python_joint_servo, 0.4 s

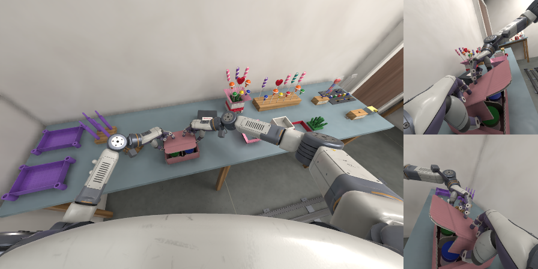R joints 57 27 -83 78 131 -34 -57, 513 61 96, -21 51 -83, 34 84 43, 34, tips 14 13 125, 15 81 126, 6 43 74, -10 40 66, -21 39 59. L joints 1 30 -6 103 83 -57 -36, 485 166 97, 6 -54 -84, -71 57 -42, 35, tips 14 -11 124, 15 -80 125, 7 -44 74, -10 -40 66, -21 -39 60. Torso joints 766. Base. Head 0 54. Camera 122 0 668, 59 0 -81, 0 -100 0
right.servo_j([0.989, 0.472, -1.452, 1.361, 2.278, -0.600, -0.997])
right.gripper.move(0.034)
right.move_thumb(0.014, 0.013, 0.125)
right.move_index(0.015, 0.081, 0.126)
right.move_middle(0.006, 0.043, 0.074)
right.move_ring(-0.010, 0.040, 0.066)
right.move_little(-0.021, 0.039, 0.059)
left.servo_j([0.023, 0.527, -0.099, 1.800, 1.450, -0.998, -0.636])
left.gripper.move(0.035)
left.move_thumb(0.014, -0.011, 0.124)
left.move_index(0.015, -0.080, 0.125)
left.move_middle(0.007, -0.044, 0.074)
left.move_ring(-0.010, -0.040, 0.066)
left.move_little(-0.021, -0.039, 0.060)
torso.move(0.766)
base.move(0.000, 0.000, 0.000)
head.move(0.002, 0.944)

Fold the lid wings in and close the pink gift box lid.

right.servo_j([0.976, 0.471, -1.449, 1.359, 2.273, -0.586, -1.006])
right.gripper.move(0.018)
right.move_thumb(0.015, 0.019, 0.124)
right.move_index(0.015, 0.074, 0.125)
right.move_middle(0.006, 0.043, 0.072)
right.move_ring(-0.010, 0.040, 0.064)
right.move_little(-0.021, 0.039, 0.058)
left.servo_j([0.001, 0.576, -0.038, 1.865, 1.491, -1.015, -0.620])
left.gripper.move(0.021)
left.move_thumb(0.015, -0.018, 0.124)
left.move_index(0.016, -0.075, 0.125)
left.move_middle(0.007, -0.044, 0.072)
left.move_ring(-0.010, -0.040, 0.063)
left.move_little(-0.021, -0.039, 0.058)
head.move(0.004, 0.943)
